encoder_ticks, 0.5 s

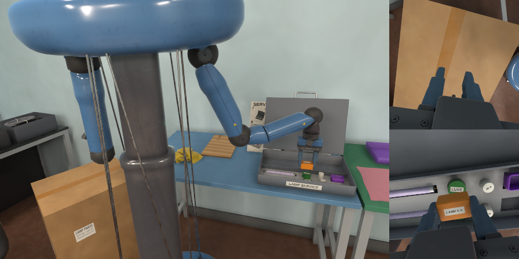R joints 89 17 90 1 -108 -68, 91 -668 90, 1 1 -100, -35 -94 -1, 49. L joints 19 -5 117 1 -94 -68, 442 335 98, 30 9 -95, -71 -64 -28, 31. Torso joints 707. Base. Camera -852 -120 647, 94 -5 -35, -7 -100 -6
3060,2239,3077,2054,822,1274,49,2262,1988,3381,2058,981,1278,31,707,0,0,2048

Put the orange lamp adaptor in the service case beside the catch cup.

3168,2416,2786,2050,943,1194,44,2262,1988,3380,2058,981,1278,31,707,0,0,2048
